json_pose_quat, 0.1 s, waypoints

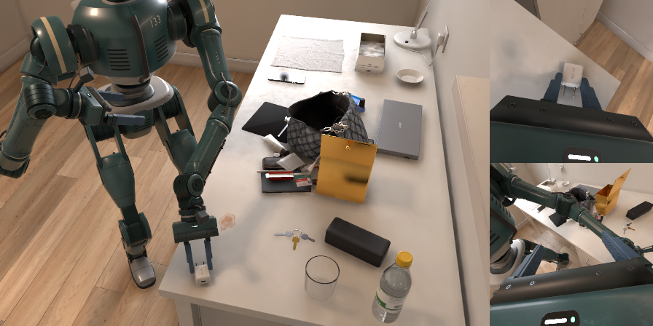R 360 -122 351, -6 89 -45, 100 7 0, 110. L 645 -95 23, 62 -21 -75, -32 -95 0, 35. Camera 1302 -355 987, -64 39 -66, 52 86 0
{"right": {"position": [0.360, -0.122, 0.351], "rotation": [0.386, -0.581, -0.620, -0.358], "gripper": 0.110}, "left": {"position": [0.645, -0.095, 0.023], "rotation": [0.056, 0.924, -0.151, 0.347], "gripper": 0.035}}

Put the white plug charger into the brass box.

{"left": {"position": [0.645, -0.094, 0.025], "gripper": 0.024}}
